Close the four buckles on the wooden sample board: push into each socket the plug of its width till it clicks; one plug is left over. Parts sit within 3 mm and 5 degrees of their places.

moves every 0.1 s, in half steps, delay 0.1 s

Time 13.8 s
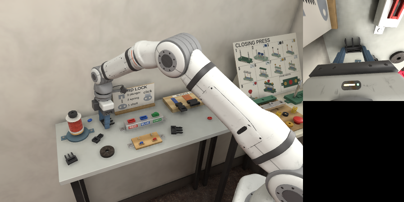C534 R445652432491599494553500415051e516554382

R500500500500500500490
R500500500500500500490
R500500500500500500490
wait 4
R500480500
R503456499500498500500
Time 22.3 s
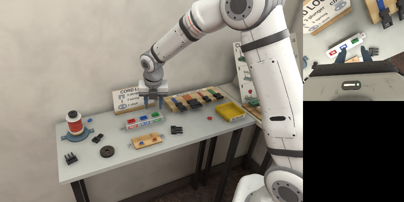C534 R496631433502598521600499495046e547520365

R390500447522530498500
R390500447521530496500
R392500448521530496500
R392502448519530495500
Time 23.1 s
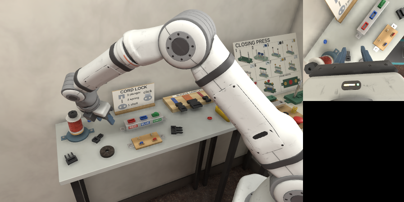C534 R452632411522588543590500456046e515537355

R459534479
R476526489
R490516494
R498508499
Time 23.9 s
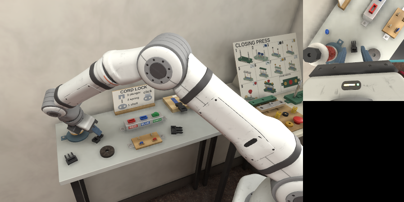C534 R442640406524586544588500453046e506546354

hold
R501516498500500500494
R501532498
R501542498
R501540498
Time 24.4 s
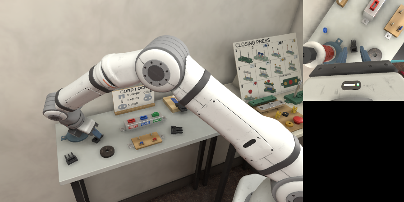C534 R442644406524586544588500453040e505547354

R501534498
R500526500
R500514500
hold
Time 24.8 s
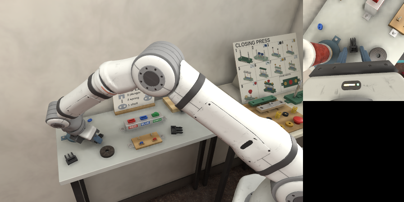C534 R442651406524586544588500453040e503551355

hold
R500498500500498500460
hold
hold
hold
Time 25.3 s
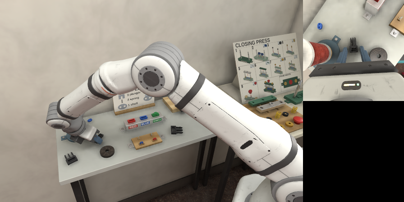C534 R442651406523586544589500454036e502551355

hold
hold
hold
hold
R500480500
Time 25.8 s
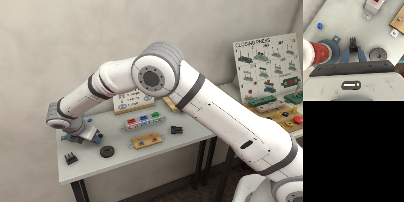C534 R442651406523586544589500454025e502551355

R503458499
R513434505
R528424511498498499500
R554426521497494501500
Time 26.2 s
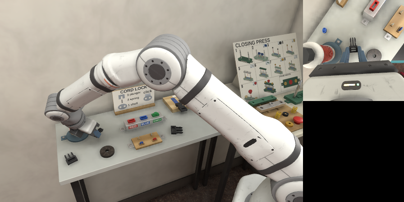C534 R443641407523586544589500454025e505547354

R580440529497488501500
R601462536496482503500
R611482540495478502500
R616494542495476502500
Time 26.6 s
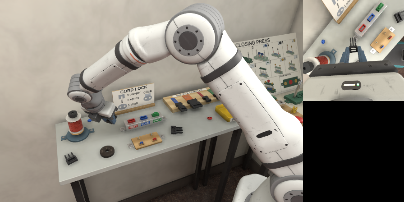C534 R460631413517588544593500463025e520532355

R616498542495476502500
R617500541493476501500
R617500541493474501500
R616498542493474501500
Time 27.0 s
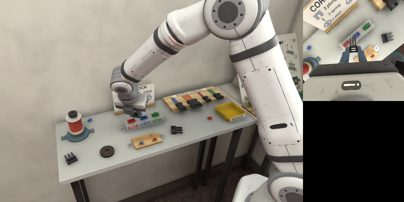C534 R485631421509590543598500480025e537521356

R616498542495474502500
R616500542496476500500
R617500541494474499500
R617500541494474499500
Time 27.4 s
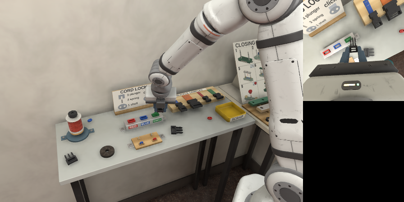C534 R509631430500592540600500499025e553514357

R617498541494474499500
R616500542494474499500
R616500542495474497500
R618500543495474497500
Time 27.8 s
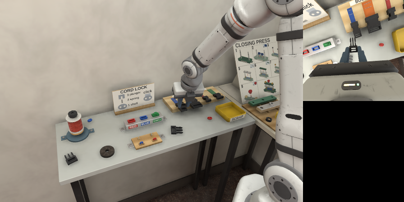C534 R533631438493594535599501517025e565512358

R619500542495474497500
R616504542495478497500
R611512544497482498500
R593524543497486496500
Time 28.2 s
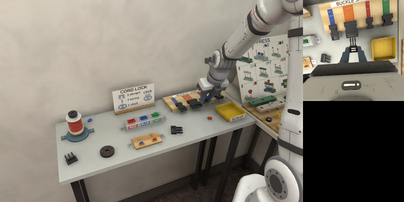C534 R558632447489595530594501533025e575512362

R572536543499492497500
R542544535499496497500
R520542525
R506530515
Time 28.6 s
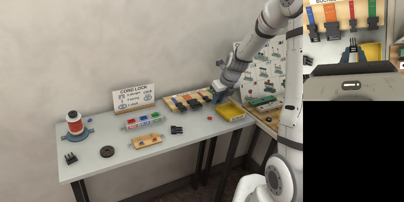C534 R571639455488595528593500538025e580516372

R500518509
R498508503
hold
hold
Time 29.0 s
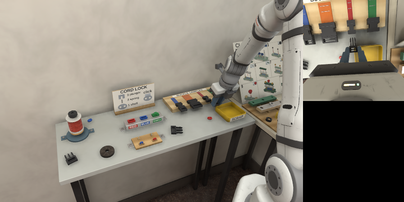C534 R571643457489595528593500538025e580519377

R500500500
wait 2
R497502505500498500500
R494502510
R492502514
R493502512
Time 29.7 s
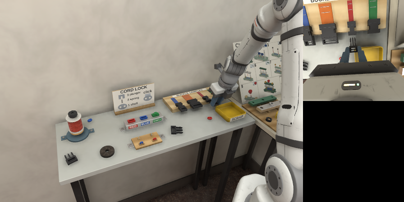C534 R570643458488595528592500539025e580519378

R495502513
R495504513502500501500
R494506510510500506500
R495506509520500509500
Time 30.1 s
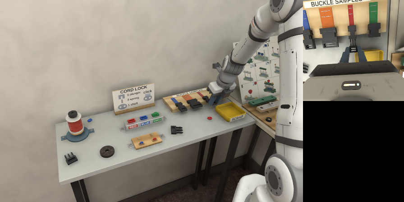C534 R569644461488595529592500539025e579521380

R495506504522498510500
R497504505518498508500
R498504503515500506500
R496502507511500504500
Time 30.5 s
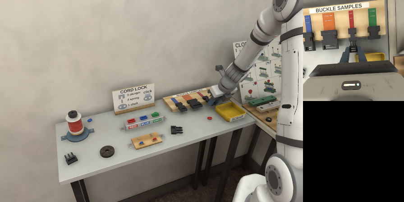C534 R568645462482589542592500539025e581520379

R494502515
R492500523
R491500525
R491500520
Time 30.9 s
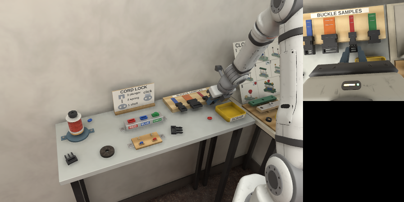C534 R567645465481587546592500539025e580521381

R490498522
R488498525
hold
hold
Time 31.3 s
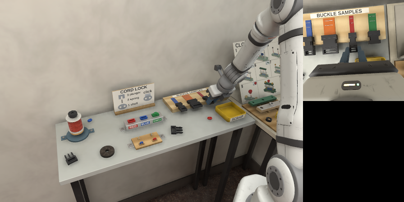C534 R567645465481588544592500539025e580522382

R488500530
R486500533
R485500535
R486498533506500501500
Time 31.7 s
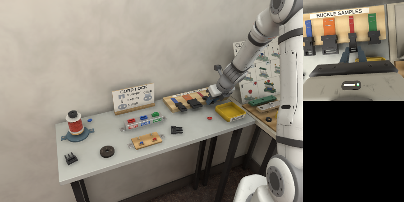C534 R567645465481588544592500539025e580522382

hold
hold
R491498520
R497498505
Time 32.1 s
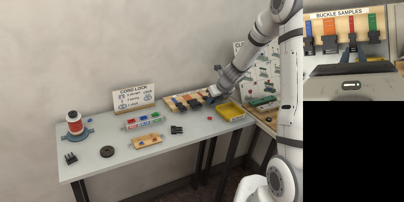C534 R567645465481588544592500539025e580522382

R502498497
R504498489
R505498487
hold
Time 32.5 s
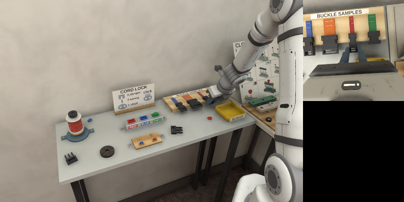C534 R567645466481586546592500539025e580521381

hold
R503498490498500499513
R502498492
hold
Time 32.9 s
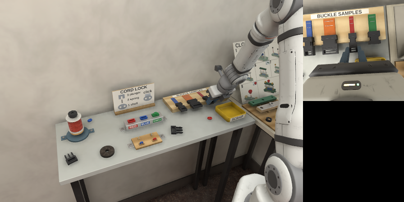C534 R567646465481587546592500539029e580521381

hold
R499500502
hold
hold
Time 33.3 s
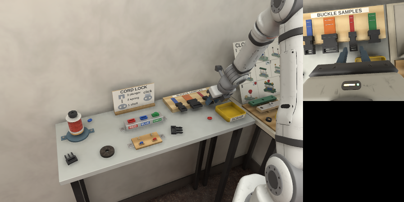C534 R567645465481587546592500539038e580521381

hold
R500482500
R496462495500500500518
R475454479
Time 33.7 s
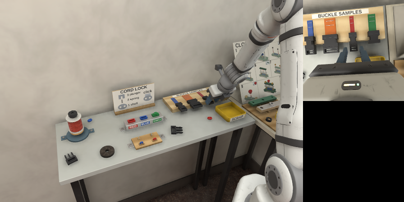C534 R567643465481587546592500539038e580521380

R451462461
R425474442497498498500
R409484426495496497500
R399494415490494497500
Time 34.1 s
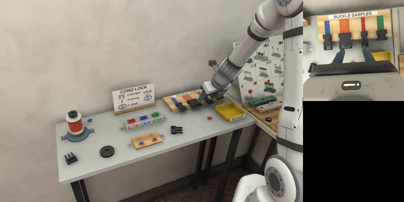C534 R556636455481588545592499540056e577515370

R395498413489494496500
R392500414487494495500
R391500416487492495500
R390502418485492494500
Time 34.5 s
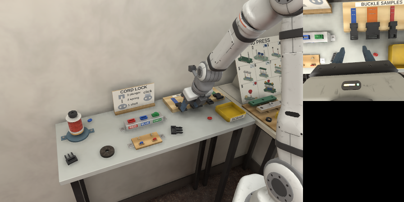C534 R534635438483591537590499544056e569512361

R389502419485492494500
R388502421485492494500
R387502423485492494500
R385504426486492492500
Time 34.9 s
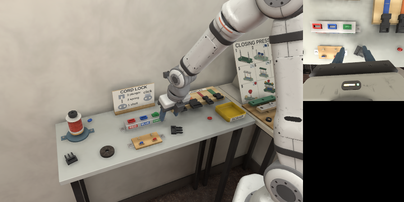C534 R511636422486595527587499549056e560512356

R383502430486492492500
R382502432485492494500
R382502433485492494500
R378502436484492491500
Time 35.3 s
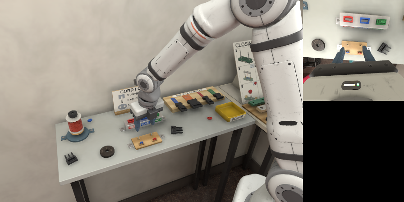C534 R487636407490598518584499554056e549515355

R376502439484492491500
R376502444486494492500
R376502446488494493500
R376502446488492493500
